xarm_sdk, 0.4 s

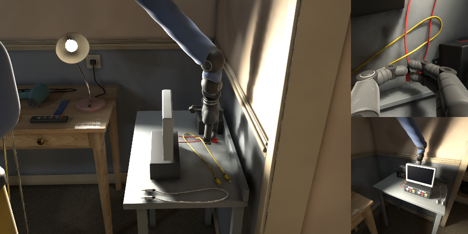R -300 -942 40, 6 -12 -99, 42 -90 13, 1, tips 0 -15 159, 15 6 160, -15 11 161. Base. Camera -954 124 787, 55 -70 -46, -79 -62 0
arm.set_servo_cartesian([-299.8, -942.1, 39.7, 172.3, -0.1, 25.0])
arm.set_gripper_position(7)
arm.move_thumb(0.0, -15.5, 158.9)
arm.move_index(15.2, 5.7, 160.1)
arm.move_middle(-15.2, 10.8, 160.5)
base.move(0.0, 0.0, 0.0)

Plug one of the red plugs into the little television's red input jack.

arm.set_servo_cartesian([-284.2, -943.1, 82.2, 173.5, 0.3, 24.9])
arm.set_gripper_position(3)
arm.move_thumb(0.0, -9.8, 155.8)
arm.move_index(15.2, 1.9, 157.6)
arm.move_middle(-15.2, 4.7, 157.9)
base.move(0.1, 0.0, 0.0)
